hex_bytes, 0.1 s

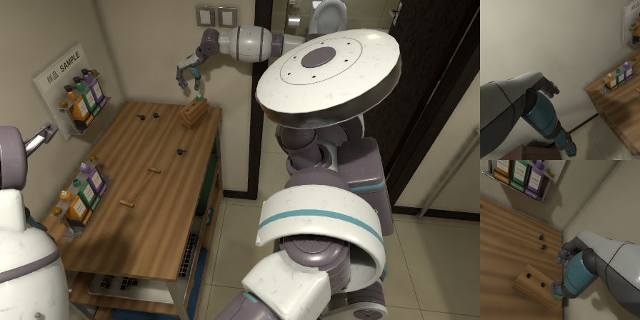R -233 738 1250, 0 100 0, -92 0 40, 45, tips 21 25 154, 34 90 155, 9 91 154. L -404 455 276, 0 100 0, 98 0 -20, 119, tips 21 14 152, 30 -130 154, 6 -130 154. Base. Camera 1761, 1 70 71, 100 -1 0

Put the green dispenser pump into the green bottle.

7447D68528167F27E19F2800800800800800800800800800800800800800800800000800800800800800800800800800800800800
